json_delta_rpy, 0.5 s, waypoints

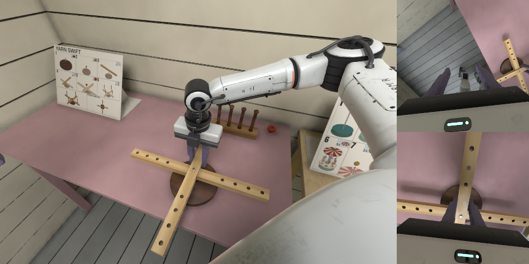R 432 -206 898, -1 0 -100, -77 -64 1, 32. L 450 219 1139, 0 0 -100, 29 -96 0, 80. Base. Head -30 45. Camera 141 -40 1373, 61 -35 -71, -50 -87 0

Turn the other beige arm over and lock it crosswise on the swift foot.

{"right": {"position": {"x": 0.0, "y": 0.1, "z": -7.0}, "rotation": {"roll": -0.2, "pitch": -0.7, "yaw": 0.0}, "grip": 0.37}, "left": {"position": {"x": -0.1, "y": 0.0, "z": 0.1}}, "head": {"pan": 0.1, "tilt": 0.0}}
